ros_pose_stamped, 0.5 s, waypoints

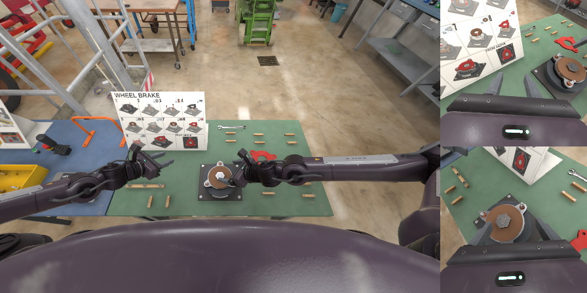R 386 -37 104, 37 57 -73, 81 -59 -5, 95. L 432 227 138, 64 -50 -59, -62 -79 0, 46. Base. Head 0 57. Camera 123 0 708, 54 0 -84, 0 -100 0
right_pose: {position: {x: 0.3863, y: -0.0368, z: 0.1045}, orientation: {x: -0.835, y: -0.413, z: -0.314, w: 0.187}}
right_gripper: {position: 0.0949}
left_pose: {position: {x: 0.4324, y: 0.2269, z: 0.1378}, orientation: {x: 0.842, y: -0.291, z: 0.430, w: 0.147}}
left_gripper: {position: 0.0456}
base: {forward: 0.0000, left: 0.0000, turn_left: 0.000}
head: {pan: -0.001, tilt: 0.999}

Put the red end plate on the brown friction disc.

right_pose: {position: {x: 0.4230, y: -0.0921, z: 0.0949}, orientation: {x: -0.920, y: -0.316, z: -0.198, w: 0.118}}
right_gripper: {position: 0.0755}
left_pose: {position: {x: 0.4334, y: 0.2274, z: 0.1373}, orientation: {x: 0.842, y: -0.291, z: 0.430, w: 0.146}}
base: {forward: -0.0002, left: 0.0001, turn_left: 0.000}
